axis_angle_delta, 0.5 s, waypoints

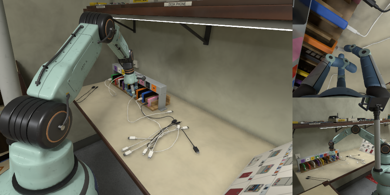R 503 368 59, 14 -5 -99, -99 -1 -14, 26, tips 0 29 103, 15 8 147, -15 9 146. Base. Camera -15 -441 536, 54 70 -46, 80 -60 1

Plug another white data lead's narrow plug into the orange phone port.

position: -1.7 -0.2 -0.9; rotation: 0.10 -0.99 0.02 33.4; gripper: 2.6; thumb: 0.0 0.1 0.0; index: 0.0 0.0 0.0; middle: 0.0 0.0 0.0
base: 0.0 0.0 0.0
